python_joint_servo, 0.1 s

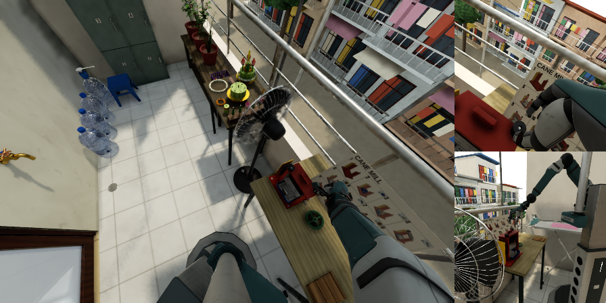R joints -81 35 109 -6 25, 129 602 250, -22 18 -96, 48 88 5, 21, tips 15 22 124, 15 72 126, 6 44 74. Torso joints 753. Base. Head 125 61. Camera -98 227 895, -28 40 -87, 82 57 0
arm.servo_j([-1.411, 0.607, 1.899, -0.108, 0.429])
arm.gripper.move(0.021)
arm.move_thumb(0.015, 0.022, 0.124)
arm.move_index(0.015, 0.072, 0.126)
arm.move_middle(0.006, 0.044, 0.074)
torso.move(0.753)
base.move(0.000, 0.000, 0.000)
head.move(2.182, 1.064)

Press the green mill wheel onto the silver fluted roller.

arm.servo_j([-1.407, 0.608, 1.897, -0.107, 0.428])
arm.move_thumb(0.015, 0.022, 0.125)
base.move(0.005, 0.000, 0.002)
head.move(2.180, 1.064)
